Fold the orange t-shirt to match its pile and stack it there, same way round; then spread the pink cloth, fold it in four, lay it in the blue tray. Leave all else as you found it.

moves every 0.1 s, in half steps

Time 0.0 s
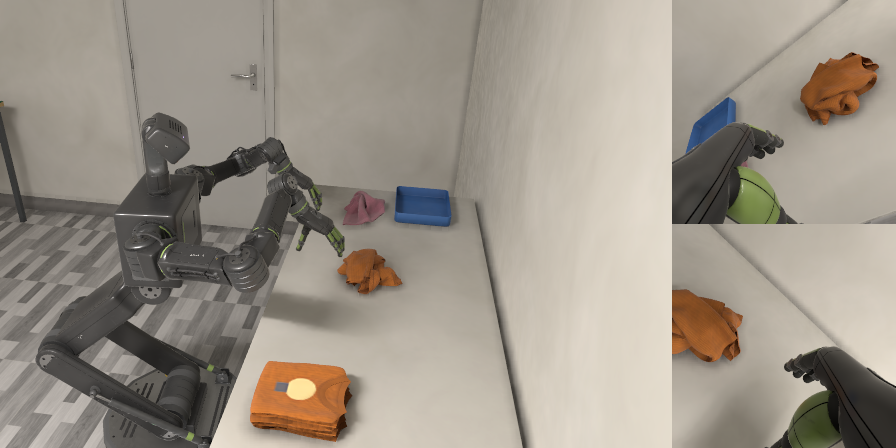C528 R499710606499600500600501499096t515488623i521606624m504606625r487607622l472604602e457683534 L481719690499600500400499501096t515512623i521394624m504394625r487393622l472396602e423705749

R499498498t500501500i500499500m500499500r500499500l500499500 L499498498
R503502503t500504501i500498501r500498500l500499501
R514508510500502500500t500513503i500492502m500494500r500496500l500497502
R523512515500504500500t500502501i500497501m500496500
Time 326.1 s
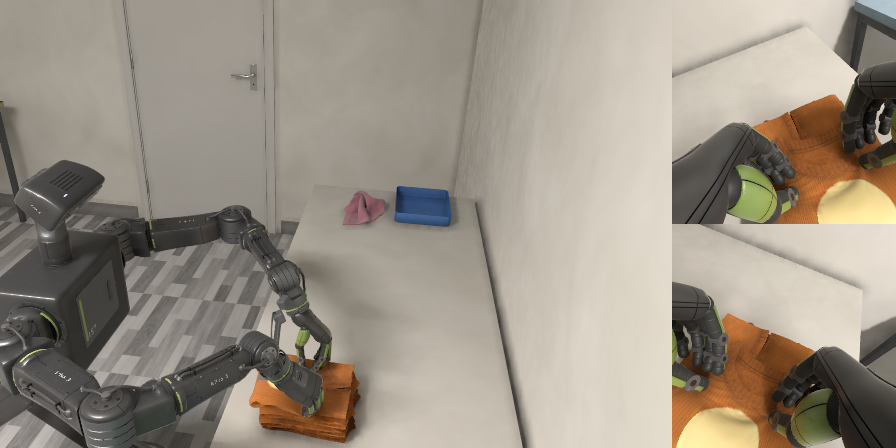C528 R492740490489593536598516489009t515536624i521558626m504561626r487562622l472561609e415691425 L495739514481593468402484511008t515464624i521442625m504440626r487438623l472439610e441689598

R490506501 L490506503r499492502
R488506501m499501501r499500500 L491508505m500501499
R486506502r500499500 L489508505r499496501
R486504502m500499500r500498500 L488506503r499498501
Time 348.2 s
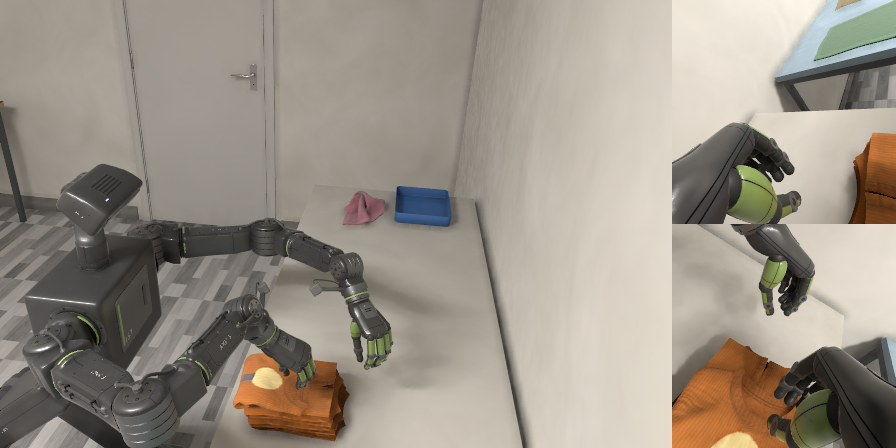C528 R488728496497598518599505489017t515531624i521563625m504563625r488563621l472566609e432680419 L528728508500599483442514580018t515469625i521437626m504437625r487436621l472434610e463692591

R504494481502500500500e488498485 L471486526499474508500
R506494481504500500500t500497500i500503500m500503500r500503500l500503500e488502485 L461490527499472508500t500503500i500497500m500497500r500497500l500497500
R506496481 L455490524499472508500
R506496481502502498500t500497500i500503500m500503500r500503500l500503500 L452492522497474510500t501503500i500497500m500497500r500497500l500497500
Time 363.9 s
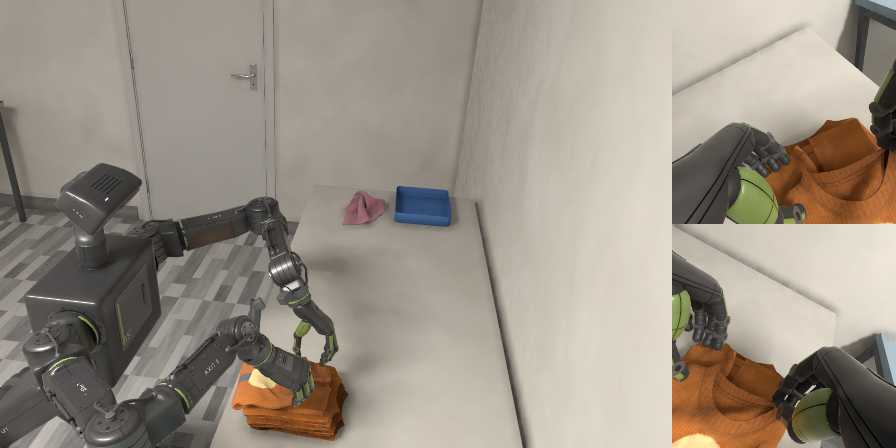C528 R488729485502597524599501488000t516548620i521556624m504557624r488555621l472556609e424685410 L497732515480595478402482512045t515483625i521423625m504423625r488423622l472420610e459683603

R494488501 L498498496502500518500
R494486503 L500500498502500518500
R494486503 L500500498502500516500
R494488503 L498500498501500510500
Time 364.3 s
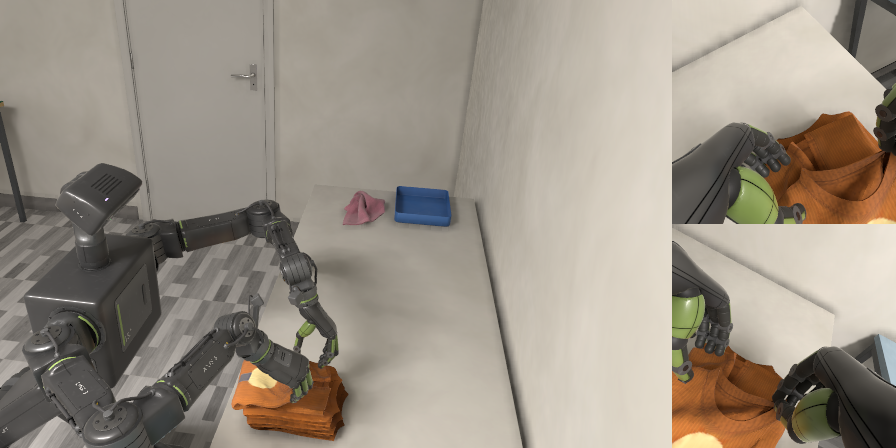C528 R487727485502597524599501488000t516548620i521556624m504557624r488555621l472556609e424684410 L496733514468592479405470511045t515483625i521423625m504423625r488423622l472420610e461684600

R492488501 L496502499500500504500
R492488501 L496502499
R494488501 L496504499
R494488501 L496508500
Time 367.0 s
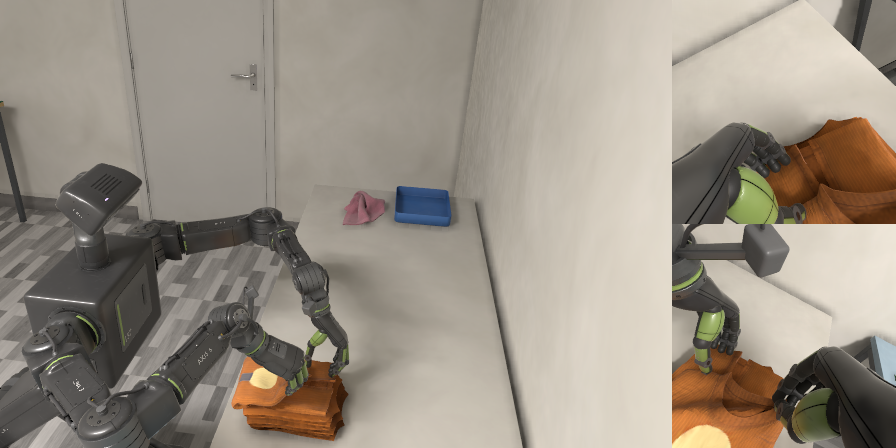C528 R485722486501597524599501488000t516548620i521556624m504557624r488555621l472556609e422681409 L503739514467592479406469511045t515483625i521423625m504424625r488423621l472420610e462688596

L510500503r500499500
L508498503
L506498503
L504498501m500498500
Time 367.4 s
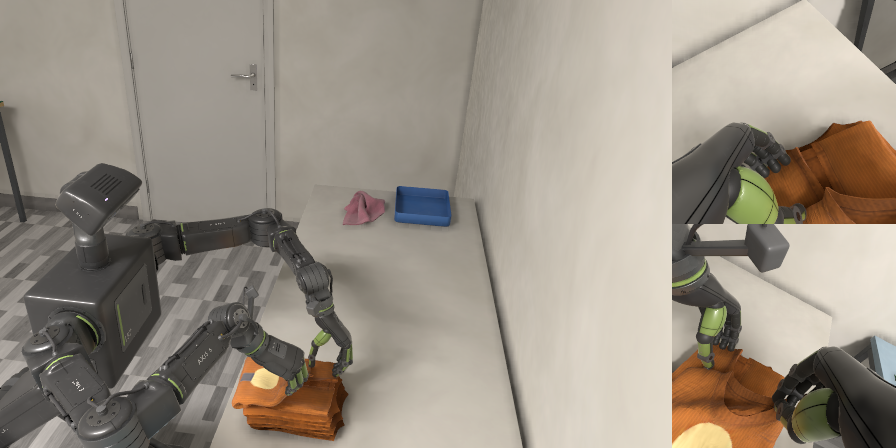C528 R485722486501597524599501488000t515548620i521556624m504557624r488555621l472556609e422681409 L505739514467592479406469511044t515483625i521423625m504424625r488423621l472420610e462688595

L504498501
L502496502r500498501
L500494502
L500490504m500498501
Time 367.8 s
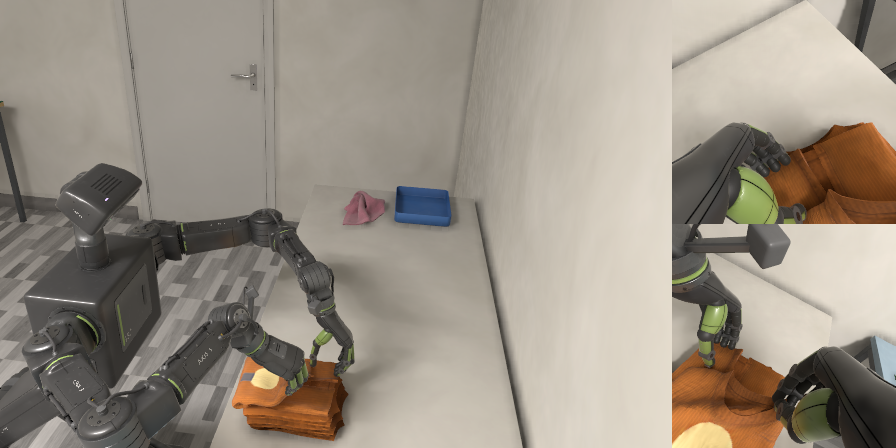C528 R485722486501597524599501488000t515548620i521556624m504557624r488555621l472556609e422681409 L506738514467592479406469511045t515483625i521423625m504423625r488422622l472420610e462688595

L500488504r499499500
L499486504m500501500r500501499
L499484504
L499484504
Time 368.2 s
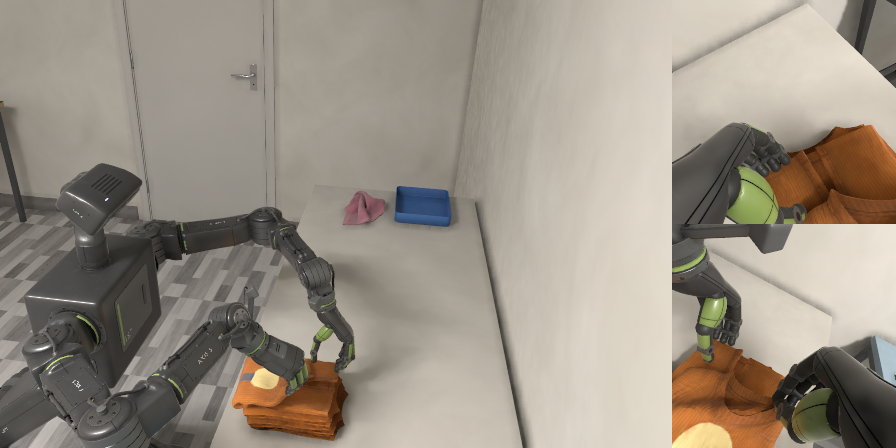C528 R485722486501597524599501488000t515548620i521556624m504557624r488555621l472556609e422681409 L506735515467592479406469511045t515483625i521423625m504423625r488423621l472420610e462687596

L499488504
L498492502
hold
hold
hold
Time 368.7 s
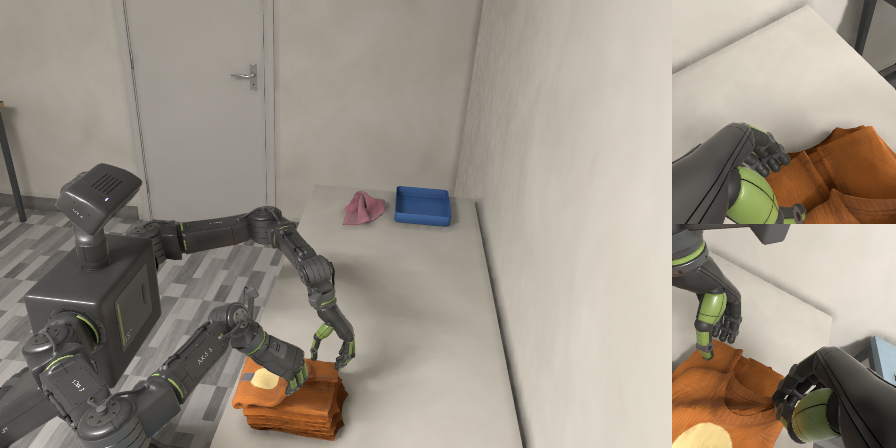C528 R485722486501597524599501488000t515548620i521556624m504557624r488555621l472556609e422681409 L506734515467592479406469511045t515483625i521423625m504423625r488423621l472420610e462687596

R496494502 L496496497501500506500t500499500i500501500m500501500r500501500l500501500
R492490503 L491494493501500512500m500501500r500502500l500502500e504494481
R493486505 L487492490502500514500t501493499i500503500m500502500e503494479
R493486505 L485494490502500516500t500499500i500501500m500501500r500502500l500502500e505496475
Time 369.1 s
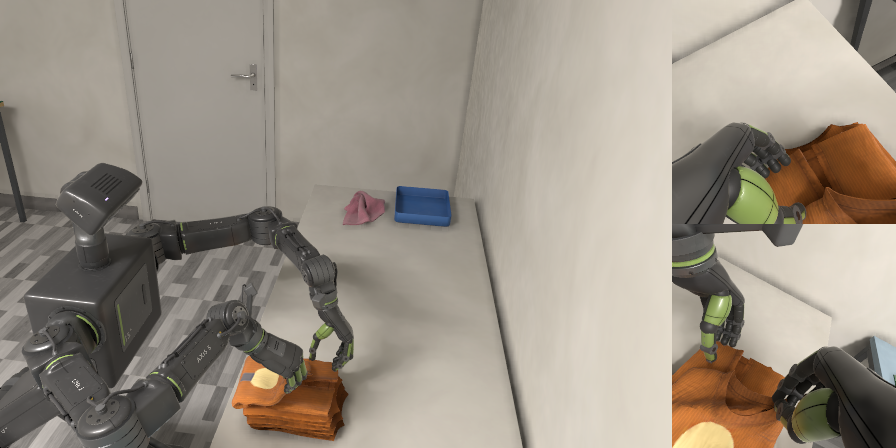C528 R484720486502597524599501488000t515548620i521556624m504557624r488555621l472556609e422680409 L505733513461590480408462511042t515481624i521425625m504424625r488424621l472422610e463686593

R493486505 L485498492502500516500t500494499i500504499m500502499
R492486503 L483500494502500516500t500501500i500501500m501500500r500502500l500502500
R492488503 L483504496502500514500t500495500i500503500m500501500
R495490505 L483506496501500512500t500501500i500501500m500502500l500502500
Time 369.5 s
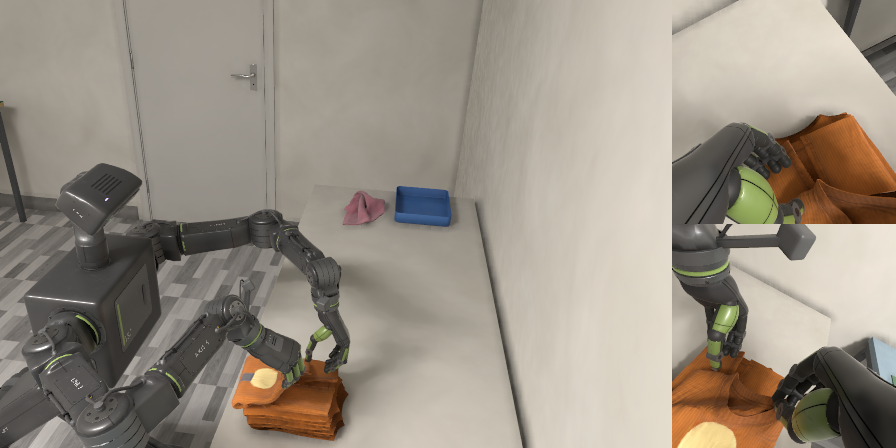C528 R483718487501597524599501488000t515548620i521556624m504557624r488555621l472556609e422679410 L502733512451585481413452510037t515478624i521427625m504425625r488426621l472424610e463686589

R495490505 L486508498501500510500t500495500i500502500m500501500r500501500
L488508499501500508500t500502500i500499500m500501500
R496494502 L490504499501500506500i500499500
hold
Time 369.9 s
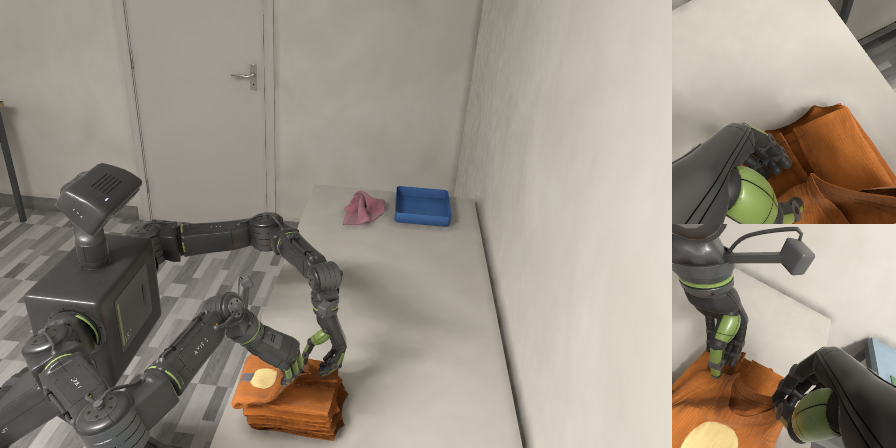C528 R482717487502597524599501488000t515548620i521556624m504557624r488555621l472556609e422678410 L499735511445582482417446509035t515477624i521428625m504427625r488427621l472425610e464687588

hold
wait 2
L496500502
L492500501
L488500501
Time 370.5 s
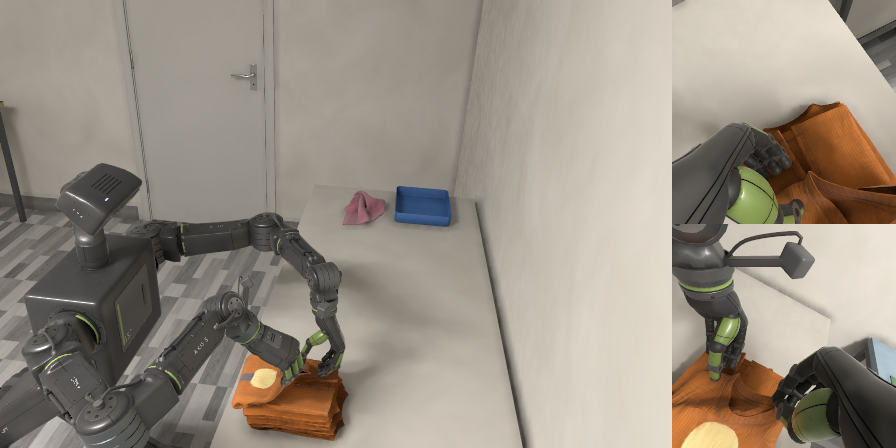C528 R482717487501597524599501488000t515548620i521556624m504557624r488555621l472556609e422678410 L498736511445582482417446509036t515479624i521428625m504427625r488427621l472425610e464687588

L488500501
L490500501
L490498501
L488498503t500495500i500502500m500501500
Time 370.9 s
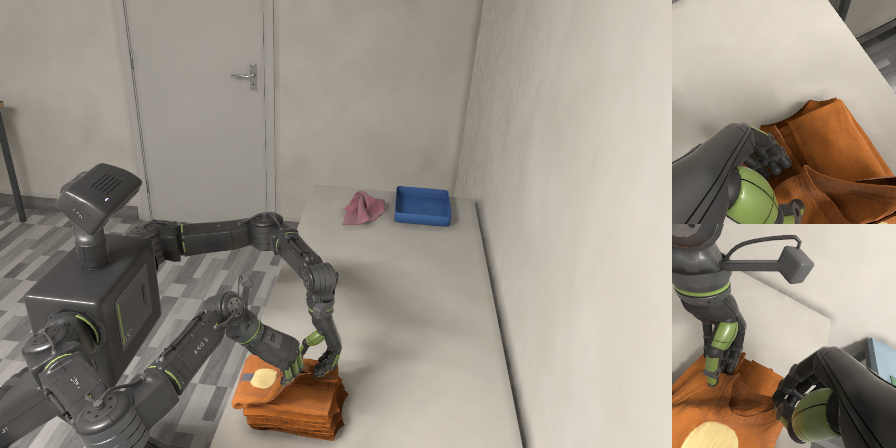C528 R482717487501597524599501488000t515548620i521556624m504557624r488555621l472556609e422678410 L496736511445582482417446509036t515478624i521428625m504427625r488427621l472425610e463688589

L488498503t500501500i500499500m500499500r500501500l500501500
L488498501t500495499i500502500m500501500
L486498502t500501500i500499500m500499500
L486498502t500495500i500502500m500501500
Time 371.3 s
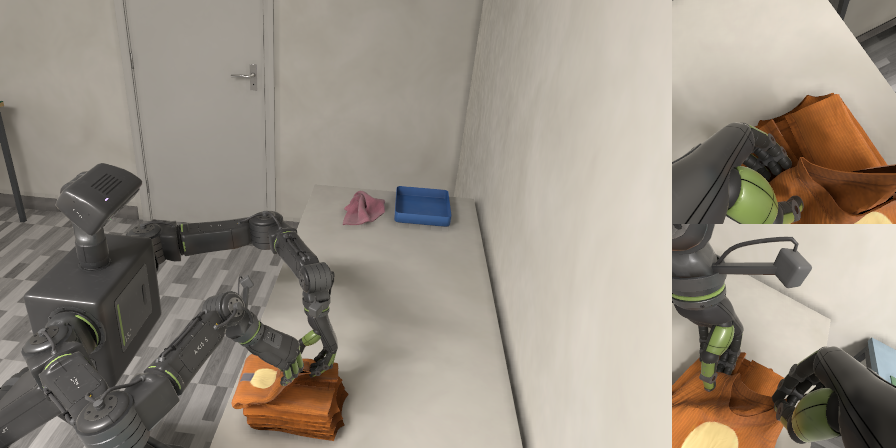C528 R482717487501597524599501488000t515548620i521556624m504557624r488555621l472556609e422678410 L493736511445582482417446509033t515476624i521428625m504427625r488428621l472426610e463688591

L486498502t500501500m500502500r500501500l500501500
L486498504t500496500i500503500m500501500
L488496503t500502500i500501500m500502500r500501500l500501500
L490496503t500497500i500501500m499500500r500505500l500505500
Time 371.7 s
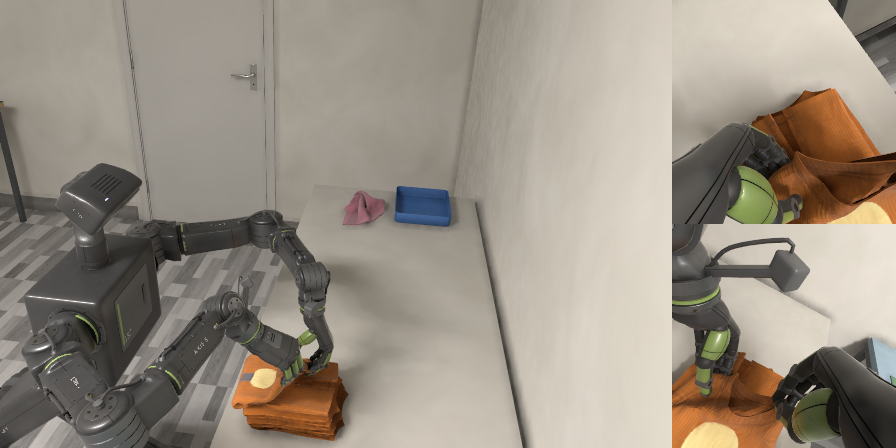C528 R482717487501597524599501488000t515548620i521556624m504557624r488555621l472556609e422678410 L491736512445582482417446509029t515474624i521431625m504429625r488429621l472427610e463688592

L490498501t500502500i500499500m500499500r500502500l500502500
L492498501t500497500i500502500m500500501r500504500l500504500
L494498503t500502500i501500500m500502500r500498500l500498500
L496498502m500502500
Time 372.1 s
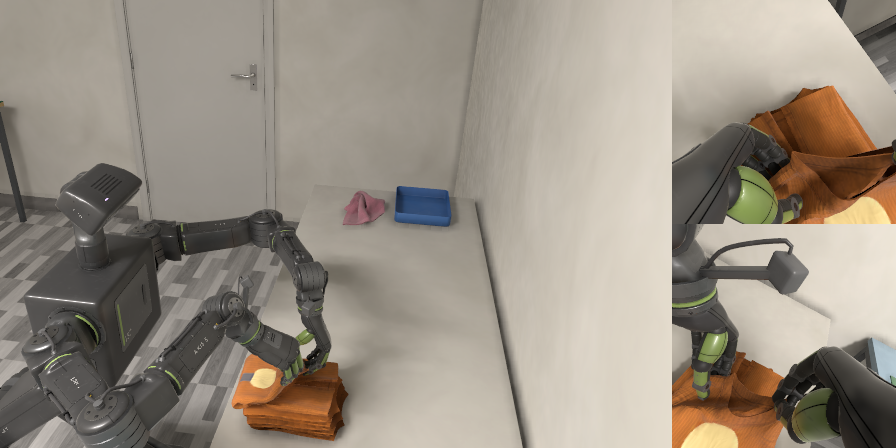C528 R482717487501597524599501488000t515548620i521556624m504557624r488555621l472556609e422678410 L490736512445582482417446509028t515474624i521431625m504430625r488431621l472430610e463688593

Li500499500
Lt500497500i500504500m500505500r500504500l500504500
Li500502500m500501500r500505500l500505500
Li500503500m500504500r500503500l500503500
